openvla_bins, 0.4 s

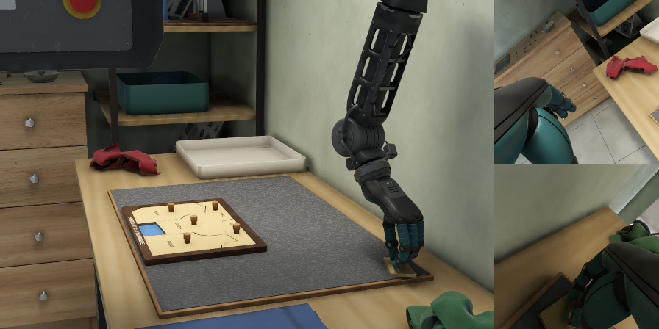R 266 160 1160, -1 96 26, 54 23 -81, 6, tips 15 38 124, 22 60 123, 4 58 122, -13 70 122. L -425 -203 1359, -1 97 25, 29 24 -93, 96, tips 15 12 123, 21 -106 124, 4 -106 125, -13 -107 122. Base. Camera 478, 1 -97 -25

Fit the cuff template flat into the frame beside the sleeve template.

128 102 121 128 128 128 0 128 128 128 128 128 128 128 128 128 128 128 128 128 128 128 128 128 128 255 128 128 128 128 128 128 128 128 128 128 128 128 128 128 128
